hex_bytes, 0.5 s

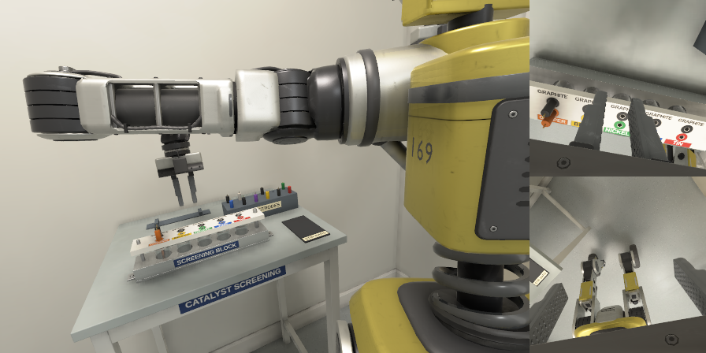R 434 -23 637, 0 100 0, 99 0 -17, 110. L -232 209 594, 5 99 -12, 92 0 38, 24. Base. Camera 346, -3 27 96, 99 11 0

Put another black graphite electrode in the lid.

800800800800800800000C0EC798097F5922802C8A800800800
